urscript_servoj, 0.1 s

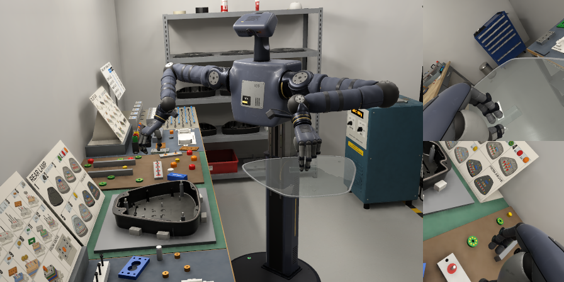R joints 10 94 -36 135 35 -57 80, 403 -370 139, 0 0 -100, 97 -26 0, 49, tips 15 15 125, 24 79 125, 6 79 126, -10 40 66, -21 39 60. L joints 51 91 -54 135 40 -88 92, 430 446 247, 13 14 -98, -68 -71 -19, 7, tips 16 -35 124, 24 -58 125, 7 -57 126, -10 -43 56, -22 -42 51. Torso joints 795. Base. Camera 1560 1123 734, -69 -66 -29, -68 73 -4
servoj([0.1826, 1.6393, -0.6236, 2.3612, 0.6087, -0.9885, 1.3936]) # right
rq_move(125) # right
set_thumb([0.015, 0.015, 0.125]) # right
set_index([0.024, 0.079, 0.125]) # right
set_middle([0.006, 0.079, 0.126]) # right
set_ring([-0.010, 0.040, 0.066]) # right
set_little([-0.021, 0.039, 0.060]) # right
servoj([0.8864, 1.5934, -0.9483, 2.3509, 0.7026, -1.5323, 1.6057]) # left
rq_move(237) # left
set_thumb([0.016, -0.035, 0.124]) # left
set_index([0.024, -0.058, 0.125]) # left
set_middle([0.007, -0.057, 0.126]) # left
set_ring([-0.010, -0.043, 0.056]) # left
set_little([-0.022, -0.042, 0.051]) # left
set_torso([0.795])
set_base([0.000, 0.000, 0.0000])

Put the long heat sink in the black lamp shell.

servoj([0.1621, 1.7287, -0.7090, 2.4032, 0.5112, -1.0072, 1.6415]) # right
servoj([0.8885, 1.5943, -0.9456, 2.3540, 0.7046, -1.5359, 1.6052]) # left
rq_move(255) # left
set_thumb([0.018, -0.055, 0.117]) # left
set_index([0.022, -0.049, 0.122]) # left
set_middle([0.006, -0.047, 0.121]) # left
set_ring([-0.010, -0.043, 0.055]) # left
set_little([-0.021, -0.041, 0.052]) # left
set_base([0.000, 0.000, -0.0003])
